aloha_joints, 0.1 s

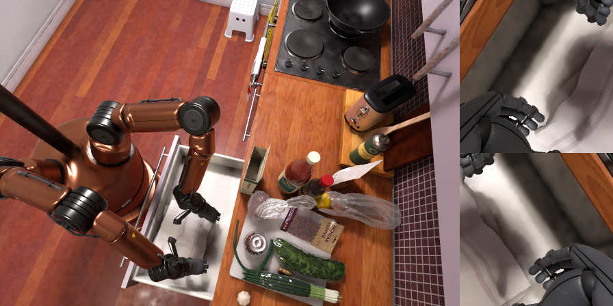R joints -44 85 -33 66 -115 -28 111, 534 183 768, -9 -10 -99, 58 80 -13, 38, tips 13 14 105, 18 65 105, 3 65 105, -10 65 102. L joints 48 47 29 127 -132 49 125, 409 306 771, -11 -8 -99, -80 -58 14, 38, tips 13 -14 104, 18 -64 105, 3 -64 105, -10 -65 102. Torso joints 95. Camera 549 261 1833, -29 24 -93, 52 85 6
[0.846, 0.822, 0.514, 2.217, -2.307, 0.854, 2.178, 0.47, 0.013, -0.014, 0.104, 0.018, -0.064, 0.105, 0.003, -0.064, 0.105, -0.010, -0.065, 0.102, -0.764, 1.489, -0.584, 1.148, -2.015, -0.487, 1.931, 0.48, 0.013, 0.014, 0.105, 0.018, 0.065, 0.105, 0.003, 0.065, 0.105, -0.010, 0.065, 0.102, 0.095]

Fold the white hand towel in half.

[0.843, 0.826, 0.512, 2.218, -2.314, 0.865, 2.183, 0.47, 0.013, -0.014, 0.104, 0.018, -0.065, 0.106, 0.003, -0.064, 0.105, -0.010, -0.066, 0.102, -0.759, 1.482, -0.568, 1.160, -2.003, -0.466, 1.904, 0.47, 0.013, 0.014, 0.104, 0.018, 0.065, 0.105, 0.003, 0.065, 0.105, -0.011, 0.065, 0.102, 0.095]
